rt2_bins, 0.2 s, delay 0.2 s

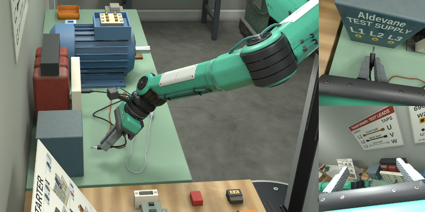R 506 -176 545, 83 51 -22, 44 -85 -31, 110. L 706 211 57, 61 -4 -79, -7 -100 1, 12. Camera 876 1427 871, -22 -84 -49, -97 22 5

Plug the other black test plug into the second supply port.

0 128 128 128 128 128 128 0 133 127 128 128 128 128 255
